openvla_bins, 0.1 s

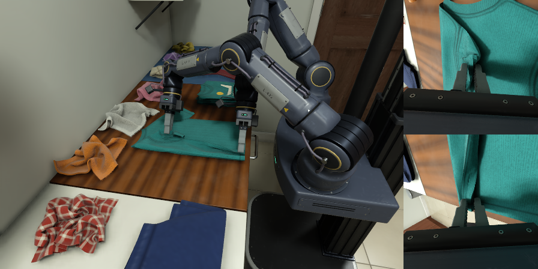R 129 47 801, -11 99 -1, 18 2 98, 12. L -124 -14 892, -10 99 0, 18 2 98, 12. Base. Camera 1349, -3 -80 -61

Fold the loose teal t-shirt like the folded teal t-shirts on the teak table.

128 128 128 128 128 128 51 128 127 127 128 128 128 51 128 128 128
